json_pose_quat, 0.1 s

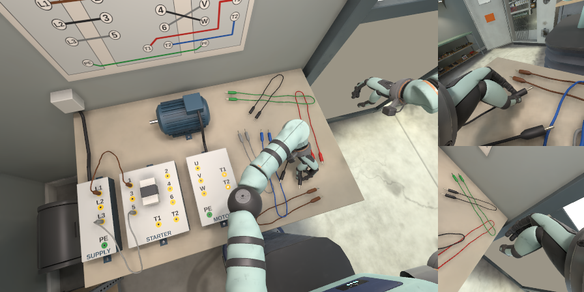R 555 -300 225, 0 0 -100, 100 0 0, 19, tips 13 24 104, 18 55 105, 3 55 105. L 385 -120 30, -43 25 -87, 50 86 0, 1, tips 14 -29 104, 13 -48 105, 6 -38 53. Base. Camera 336 256 781, 30 -14 -94, -27 -96 6
{"right": {"position": [0.555, -0.300, 0.225], "rotation": [0.001, -0.707, -0.707, -0.001], "gripper": 0.019, "thumb": [0.013, 0.024, 0.104], "index": [0.018, 0.055, 0.105], "middle": [0.003, 0.055, 0.105]}, "left": {"position": [0.385, -0.120, 0.030], "rotation": [0.248, -0.251, -0.933, -0.067], "gripper": 0.001, "thumb": [0.014, -0.029, 0.104], "index": [0.013, -0.048, 0.105], "middle": [0.006, -0.038, 0.053]}, "base": [0.000, 0.000, 0.000]}

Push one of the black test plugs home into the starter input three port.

{"right": {"position": [0.555, -0.300, 0.226], "rotation": [0.000, -0.708, -0.707, 0.000], "gripper": 0.020, "thumb": [0.013, 0.023, 0.105], "index": [0.018, 0.055, 0.106], "middle": [0.004, 0.056, 0.105]}, "left": {"position": [0.385, -0.119, 0.056], "rotation": [0.227, -0.252, -0.938, -0.063], "gripper": 0.000, "thumb": [0.014, -0.042, 0.099], "index": [0.015, -0.036, 0.100], "middle": [0.006, -0.038, 0.052]}}
